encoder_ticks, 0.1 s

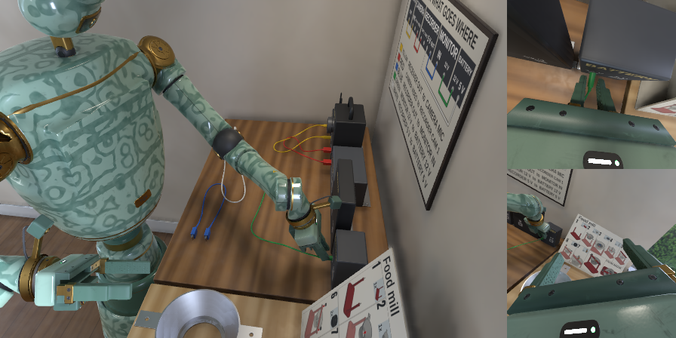R joints -15 39 24 143 -126 46 -60, 418 -272 1166, 87 49 -9, 44 -65 62, 110. L joints 48 2 -38 66 36 -99 82, 622 113 907, 45 14 -88, 31 -95 1, 20. Torso joints 394. Base. Camera 744 -469 1632, -38 69 -62, 89 46 -3
1883,2490,2317,3675,612,2570,1363,110,2597,2068,1616,2794,2453,919,2977,20,394,0,0,2048

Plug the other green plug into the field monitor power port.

1884,2490,2317,3676,611,2571,1364,110,2582,2070,1628,2869,2482,833,3013,20,393,0,0,2048
